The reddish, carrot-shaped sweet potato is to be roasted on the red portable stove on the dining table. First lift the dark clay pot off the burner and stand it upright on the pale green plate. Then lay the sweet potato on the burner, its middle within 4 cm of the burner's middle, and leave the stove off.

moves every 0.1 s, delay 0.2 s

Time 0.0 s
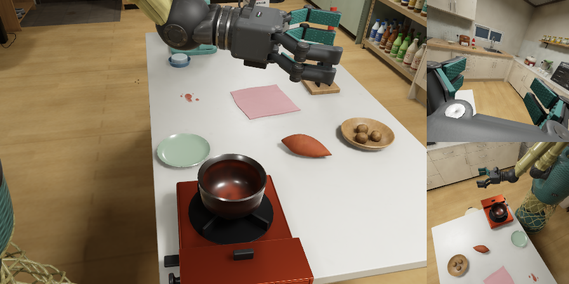C539 R541557368597507475474505403112e403465381

hold
R498504503500500501500
R494512507500500503500
R490521512499500506500
R487528517499501509500
R485535521500501511500
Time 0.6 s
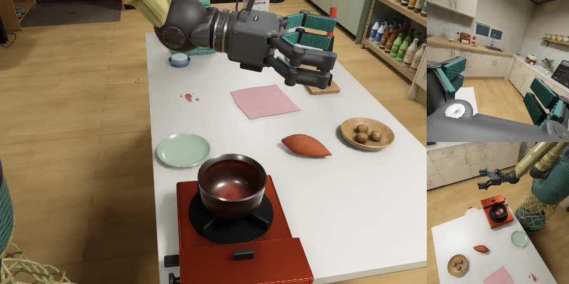C539 R539562371596511475474503403112e403467384

R483539522500501512500e504504510
R482540522500501512500e510501503
R482540522500501512500e507505511
R482541524500501513500e506507515
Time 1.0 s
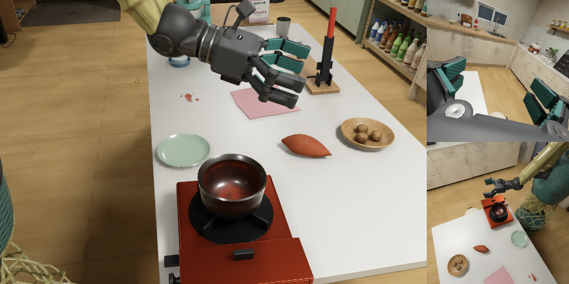C539 R532579380592527473472499404112e404469390

R482540525500501513500e517503504
R482540523500501512500e520503503
R483540521500502513500e516507511
R482540523500502513500e514509516
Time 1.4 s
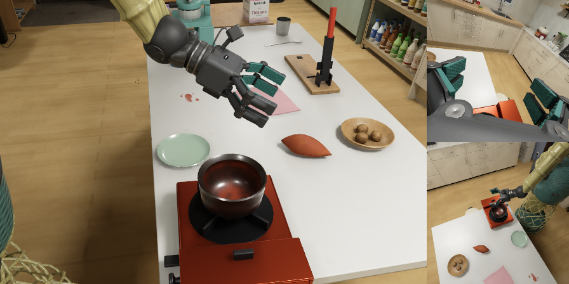C539 R524597391586543471471493404112e410472395

R481539525500502512500e517509515
R483538521500502512500
R485535518501501511500
R488527515501501509500
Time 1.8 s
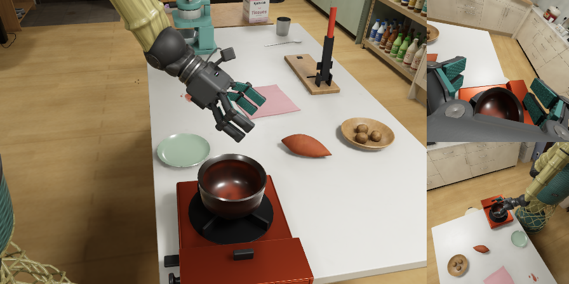C539 R516615401575557468470487406112e417476403

R491518511500501506500
R495510506500501504500
hold
hold
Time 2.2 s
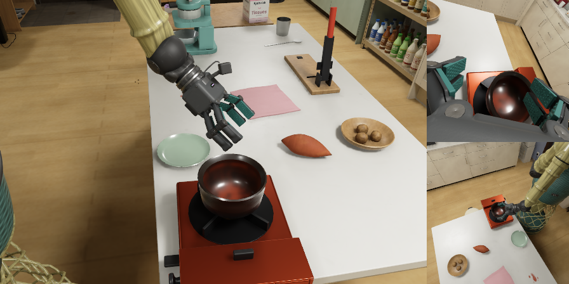C539 R512624407569564467469485406112e423479405

hold
R499501500500500500474
R501509496
R503518492500500500460e509511515
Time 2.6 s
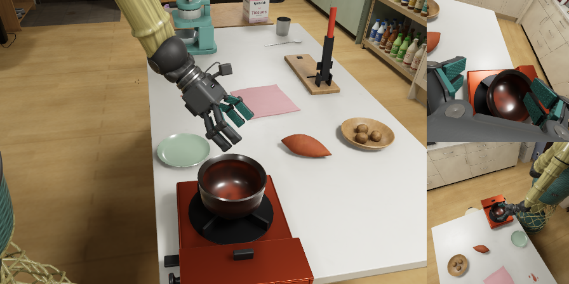C539 R512624406569565467469485406110e423479405

R503524492500500500466e512515519
R502525493e513517521
R501523495e512516519
R500520497e512515515
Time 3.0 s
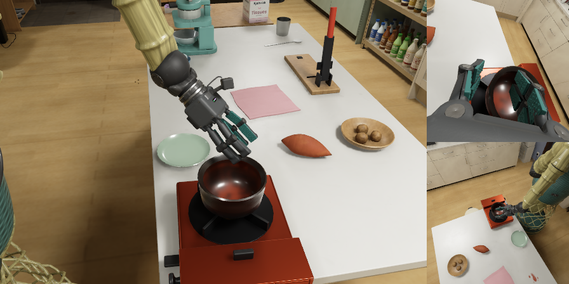C539 R513634403568565467469485406060e428485413

R500518498
R500515499
R499509500
hold
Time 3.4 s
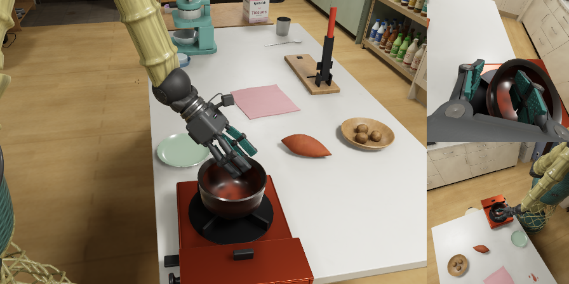C539 R514642402569565467469485406060e433491419

hold
R500499500501500500460
R500500500500500500460
R500500500500500500460
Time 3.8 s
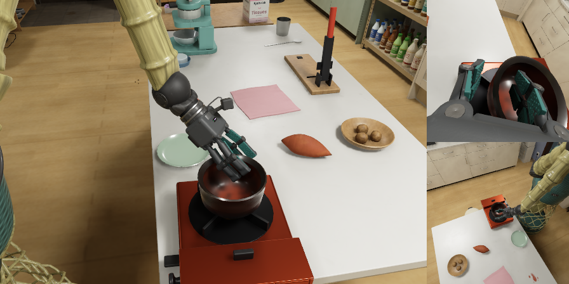C539 R513642402569565467469485406060e433492419

R500499500500500500460
R500499500500500500476
hold
R500498500
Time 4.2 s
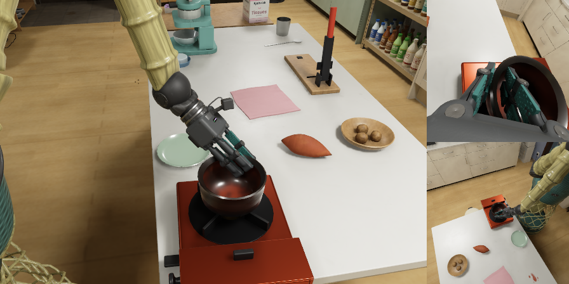C539 R514643402569565468469486406022e434492419

R500493500
R499485500
R499478500
R499475500
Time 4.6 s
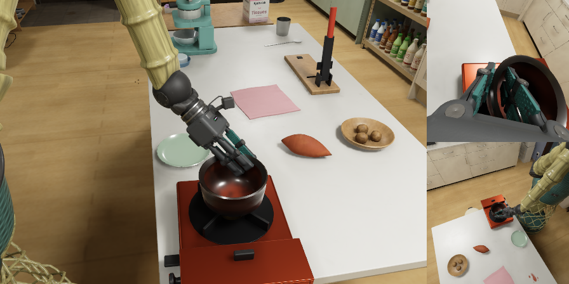C539 R514640402569565468469486406021e432490417

R499477500
R499481500
R499488500
hold
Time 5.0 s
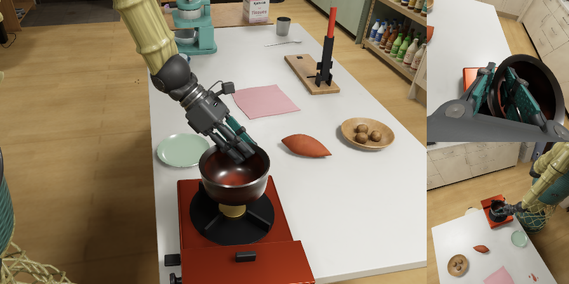C539 R514631402569565468469486406021e426483411

hold
hold
R494497507498496500500e496499500
R488495515497492500500e492496498
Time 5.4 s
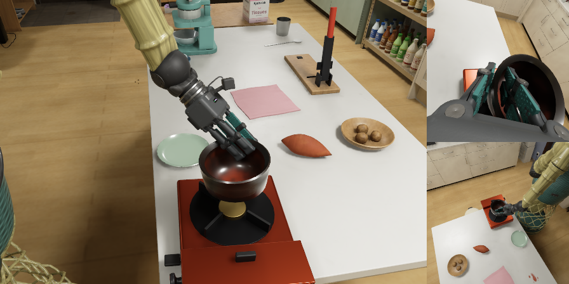C539 R514630402569565468469487406021e425483410

R482494523498488500500e498491487
R478493531499485501500e497488481
R477492534499483501500e488490487
R475491537499482501500e486493489
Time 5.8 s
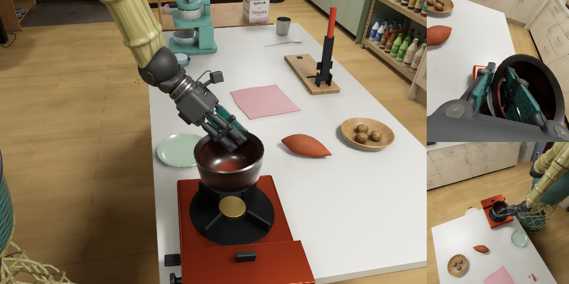C539 R507628412573565480486485402021e423479406

R473492538499481500500e503490481
R473493538499481500500e506492482
R474496538499481501500
R472499540499482501500
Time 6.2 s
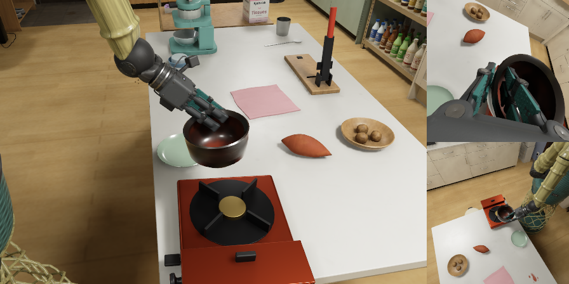C539 R496625429576565501514485402021e422475399

R470503542499482500500
R471509541499483500500
R476514535499486500500
R479516529499489500500
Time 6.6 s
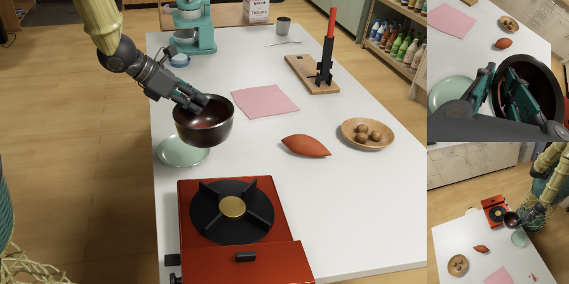C539 R484627447572565522540486409021e422476401

R481518525499491499500
R483521522499492499500
R485523521499494500500
R486525519498495500500
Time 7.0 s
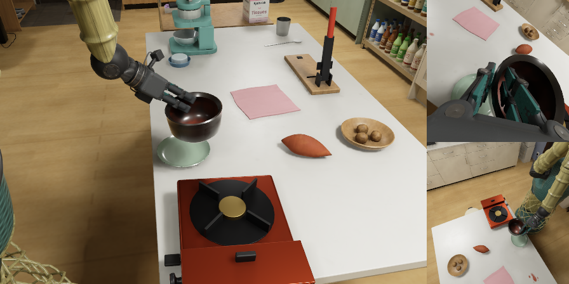C539 R476636459569565533553486416021e426483411

R486526517498496499500
R487527516499497499500e509528528
R489529514e526530523
R491529512e526531522
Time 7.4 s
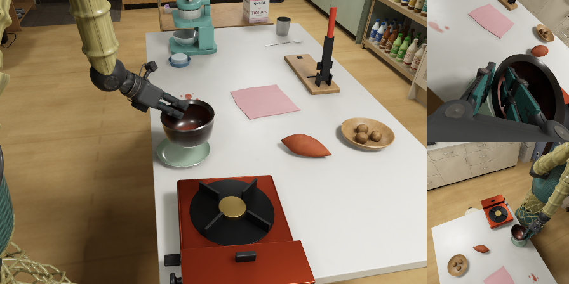C539 R470648468566565536558486420021e430493423

R493523509499499499500e512525519
R493516507e500518516
R495507503e495509509
R498501500e495503504
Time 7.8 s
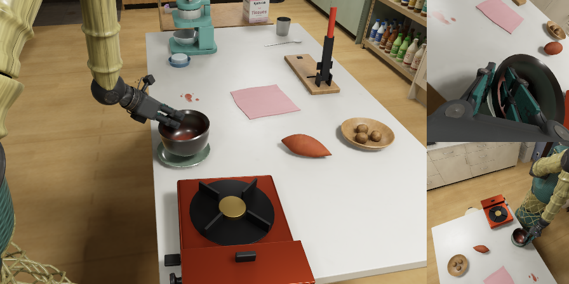C539 R467660472566565537559486421021e438504431

Re495500501
hold
hold
hold
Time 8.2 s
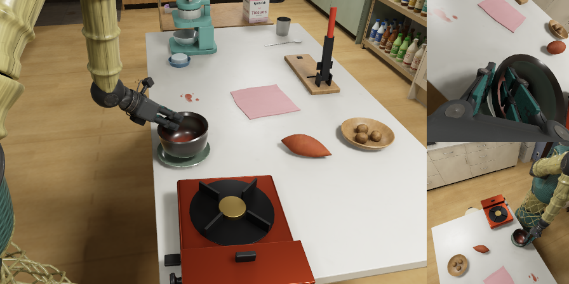C539 R467661473566565537559486421021e438505431

hold
R499497499
R499497499499500498500
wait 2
R499499499
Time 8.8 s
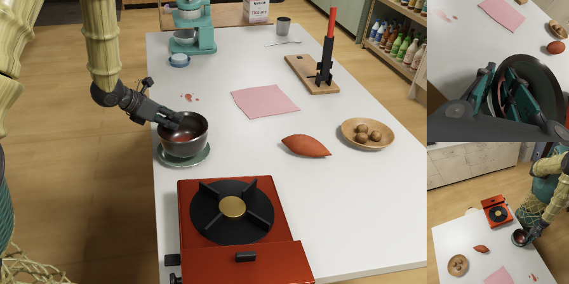C539 R467660472566565537559485421021e438505431

R498501499
R497503498
R497503498
R498503498
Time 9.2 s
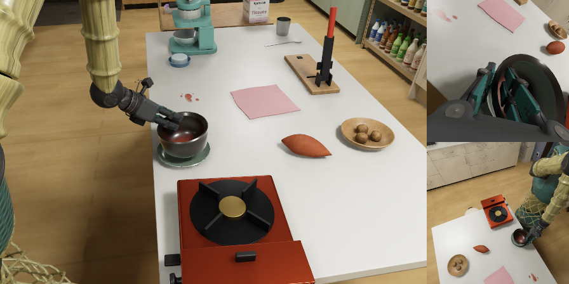C539 R466661472566565537559485421021e438506432

R499503499
R499503499
R499504499
R499504499
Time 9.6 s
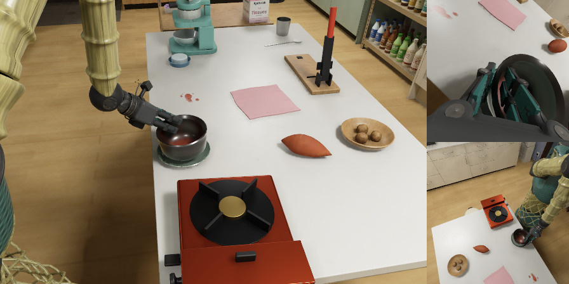C539 R466663472566565537559485420021e438508434

R499498500499500499500
hold
hold
hold
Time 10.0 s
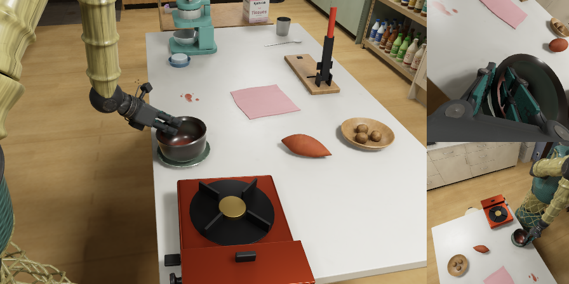C539 R466664472566565537559485421020e438508434

hold
hold
R500499499500500500535
hold
R500499499
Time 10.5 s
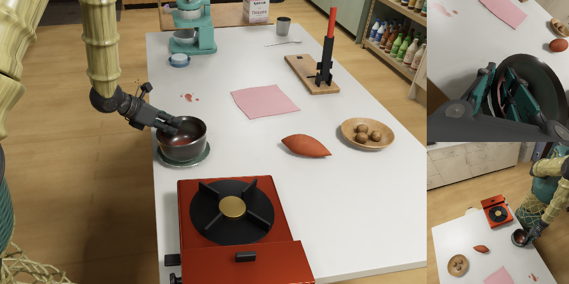C539 R466664472566565538559486420020e439508434

hold
hold
R500493500
R499482499
